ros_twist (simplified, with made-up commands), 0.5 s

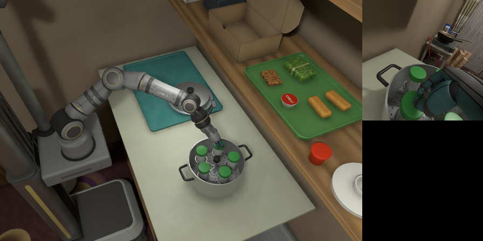R 610 -262 951, 38 -2 -92, -1 -100 2, 0, tips 14 33 101, 15 51 103, 5 37 58. Base. Camera 193 -879 1952, 24 60 -76, 93 -38 -1

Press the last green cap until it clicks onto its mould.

twist: {linear: {x: 0.007, y: 0.054, z: 0.093}, angular: {x: 0.00, y: 0.00, z: 0.04}}
gripper: {position: 0.031}
thumb: {thumb_x: -0.001, thumb_y: -0.046, thumb_z: 0.004}
index: {index_x: -0.004, index_y: 0.049, index_z: 0.004}
middle: {middle_x: 0.000, middle_y: -0.002, middle_z: 0.010}
cmd_vel: {linear: {x: 0.000, y: 0.000}, angular: {z: 0.002}}
